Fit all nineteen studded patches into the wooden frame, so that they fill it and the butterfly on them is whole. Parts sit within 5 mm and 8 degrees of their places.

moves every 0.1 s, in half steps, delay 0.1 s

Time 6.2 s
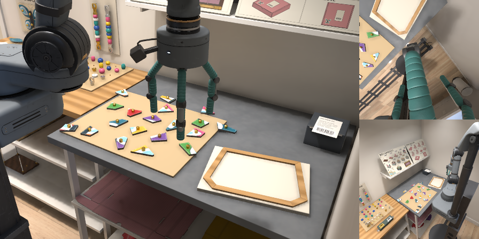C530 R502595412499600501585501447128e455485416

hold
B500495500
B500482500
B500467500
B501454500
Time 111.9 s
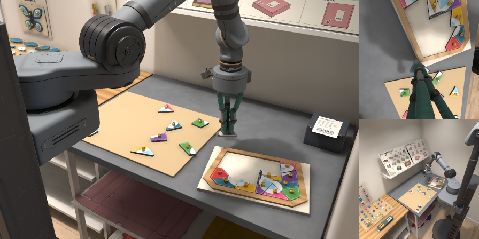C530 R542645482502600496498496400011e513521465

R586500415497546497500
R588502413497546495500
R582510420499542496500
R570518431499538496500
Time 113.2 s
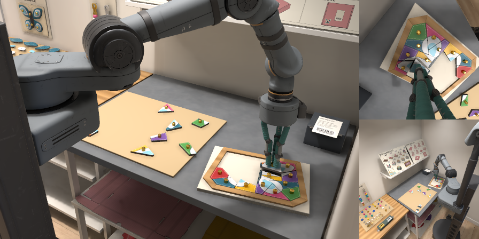C530 R570654454503600493447495415011e531535445

R498506499501506498500
R500508500
R500510500500502500500
R500510500
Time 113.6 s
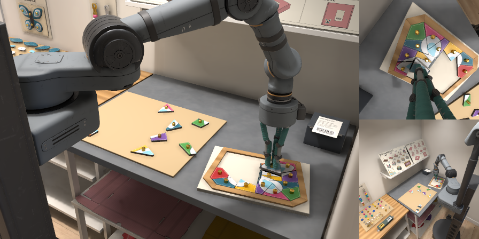C530 R570656454504600493444496417011e531536445

R501508498
R501504496
R503502492
R503502492
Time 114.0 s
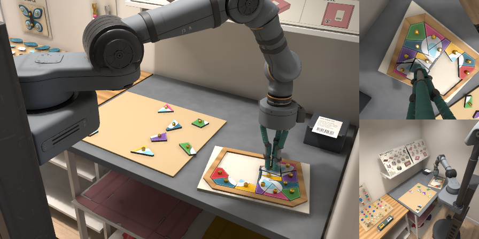C530 R570657454503600493444496417011e532537445

R503504497
hold
R500500500
hold
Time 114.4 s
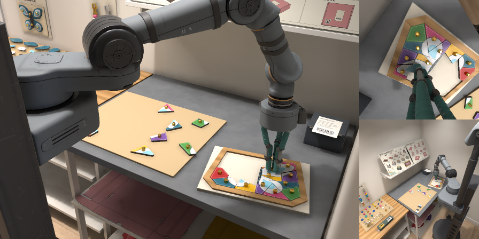C530 R570658453503600493444496417011e532538445

hold
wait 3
R500500500500500500510
R499500502500500500508
hold
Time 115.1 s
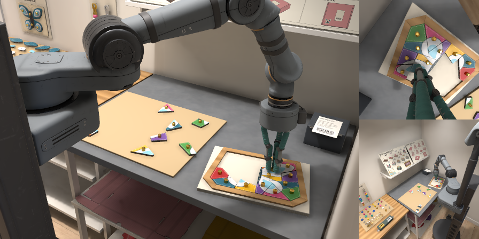C530 R570658453503600493444496417011e532537445

hold
hold
R500490500
R498474499
